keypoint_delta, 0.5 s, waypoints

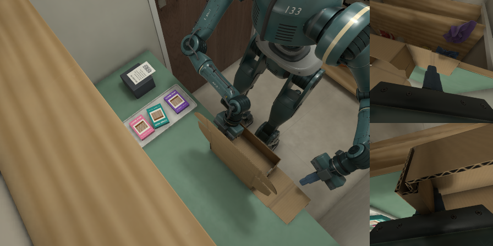R 38 1035 416, -33 90 -28, 64 0 -77, 12. L 327 995 228, -63 75 -18, 48 21 -85, 0. Base. Camera 1060, -9 90 44, 99 10 0

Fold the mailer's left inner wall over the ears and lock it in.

R501505500504498491492498505 L549582492479481498478478507 B500500500
